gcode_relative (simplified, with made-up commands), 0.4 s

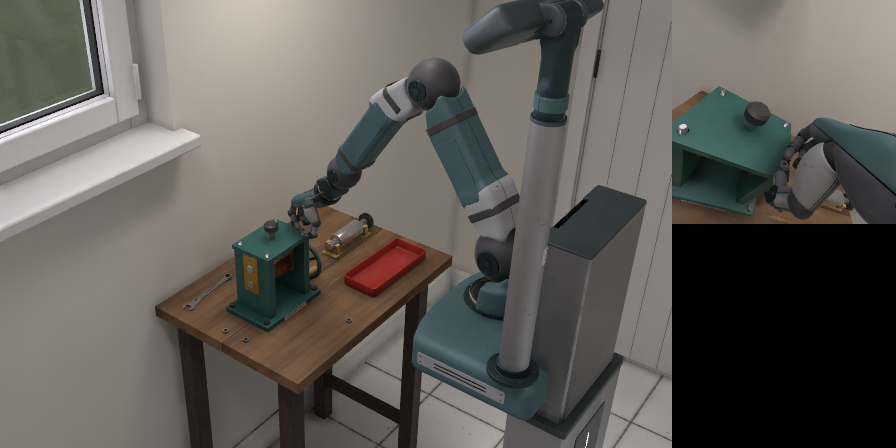R 605 -56 182, 2 11 -99, 96 -29 -1, 10, tips 17 30 106, 18 65 108, 7 44 74. Base. Camera -524 1267 1266, 53 -67 -52, -79 -62 0

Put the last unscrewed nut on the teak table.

G91 G1 X0.0 Y1.7 Z0.2 A8.4 B-0.2 C-11.8 S9.7
